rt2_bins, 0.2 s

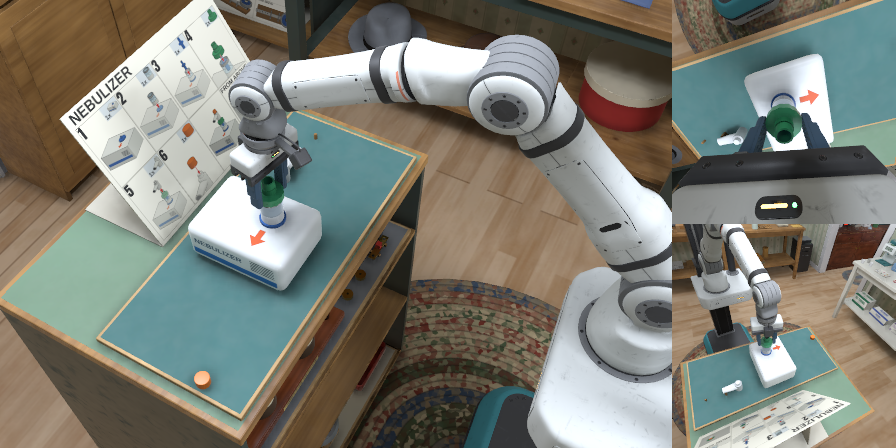R 691 46 170, 1 1 -100, 27 96 1, 49. Camera 242 732 1105, 26 -56 -79, -91 -41 -1

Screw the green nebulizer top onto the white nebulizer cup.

0 128 128 125 128 128 128 165
